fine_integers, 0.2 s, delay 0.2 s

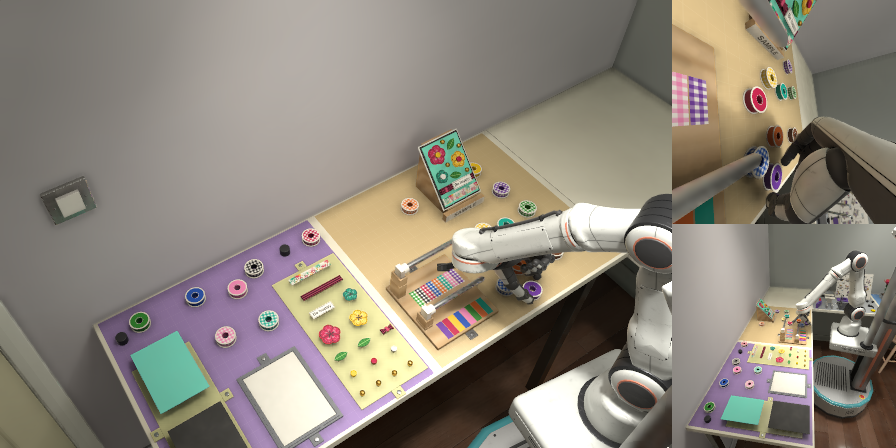R 397 -15 831, -46 -39 -80, 64 -77 0, 32, tips 21 29 177, 21 104 178, 9 62 105, -14 58 94, -31 55 85. Base. Camera -227 791 2147, 58 -27 -77, -43 -90 0
39694,-1477,83089,26229,9536,-8814,3179,2138,2947,17656,2123,10358,17832,883,6155,10517,-1396,5753,9357,-3056,5511,8479,0,0,0

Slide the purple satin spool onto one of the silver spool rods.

39650,-1482,82046,26254,9557,-8750,2427,2146,3205,17656,2143,9665,17843,869,6162,10508,-1398,5757,9313,-3000,5586,8404,-1,-1,0
